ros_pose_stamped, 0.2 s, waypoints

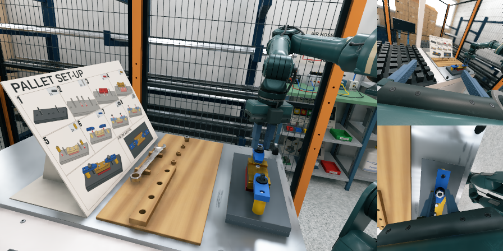R 277 -348 102, 0 -1 -100, -95 30 -1, 24. L 439 278 287, 31 -95 -7, -95 -31 3, 110. Base. Camera 751 78 376, -46 -81 -37, -88 46 8
right_pose: {position: {x: 0.2768, y: -0.3476, z: 0.1020}, orientation: {x: 0.592, y: -0.806, z: 0.004, w: 0.001}}
right_gripper: {position: 0.0242}
left_pose: {position: {x: 0.4386, y: 0.2780, z: 0.2867}, orientation: {x: 0.598, y: -0.421, z: 0.547, w: 0.408}}
left_gripper: {position: 0.1100}
base: {forward: 0.0000, left: 0.0000, turn_left: 0.000}

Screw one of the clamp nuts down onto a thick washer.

right_pose: {position: {x: 0.2768, y: -0.3477, z: 0.1020}, orientation: {x: 0.769, y: -0.639, z: 0.005, w: 0.000}}
left_pose: {position: {x: 0.4386, y: 0.2781, z: 0.2867}, orientation: {x: 0.598, y: -0.421, z: 0.547, w: 0.408}}
